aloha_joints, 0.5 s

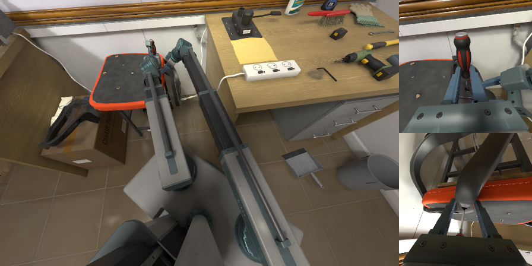R joints -55 233 238 36 -66 -64, 508 692 592, -21 64 -74, -94 -35 -4, 47. L joints 55 46 46 27 -23 151, 494 727 685, 68 65 -35, 69 -72 0, 20. Torso joints 280. Camera 11 39 1211, 36 27 -89, 59 -81 0
[0.957, 0.046, 0.046, 0.472, -0.407, 2.632, 0.25, -0.951, 0.233, 0.238, 0.626, -1.159, -1.126, 0.59, 0.280]

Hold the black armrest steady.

[0.932, 0.044, 0.044, 0.292, -0.368, 2.832, 0.00, -0.952, 0.232, 0.238, 0.623, -1.149, -1.108, 0.47, 0.280]
